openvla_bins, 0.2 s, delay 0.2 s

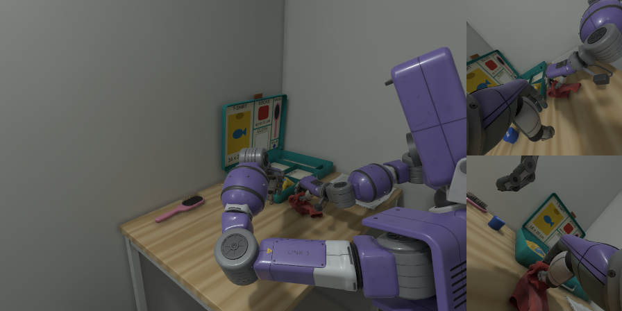R 260 158 1145, -17 56 81, -43 -78 46, 3, tips 16 41 123, 21 59 125, 4 58 125, -13 53 122. L 139 137 996, 10 88 47, -46 46 -76, 39, tips 15 -20 124, 21 -74 125, 4 -74 125, -13 -75 122. Base. Camera 581, -2 -94 -33

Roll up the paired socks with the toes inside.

124 126 136 127 129 130 0 128 128 128 128 128 128 128 128 128 128 128 128 128 128 128 128 128 128 105 128 128 128 128 128 128 128 128 128 128 128 128 128 128 128
